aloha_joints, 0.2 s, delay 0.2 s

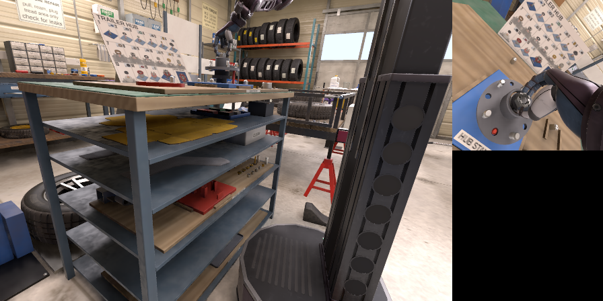R joints 71 55 -104 126 24 -75 98, 438 -169 1002, 0 1 -100, 98 -17 0, 28, tips 11 19 104, 20 59 105, 5 59 105, -9 36 49, -18 35 44. Torso joints 827. Base. Camera 131 707 891, 28 -91 -30, -95 -31 5
[1.240, 0.954, -1.813, 2.198, 0.428, -1.306, 1.703, 0.34, 0.011, 0.019, 0.104, 0.020, 0.059, 0.105, 0.005, 0.059, 0.105, -0.009, 0.036, 0.049, -0.018, 0.035, 0.044, 0.827, 0.000, 0.000, 0.000]

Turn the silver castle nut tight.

[1.478, 0.970, -2.109, 2.178, 0.417, -1.023, 1.617, 0.50, 0.013, 0.012, 0.104, 0.020, 0.065, 0.105, 0.005, 0.065, 0.105, -0.008, 0.035, 0.054, -0.018, 0.033, 0.049, 0.829, 0.000, 0.000, 0.000]
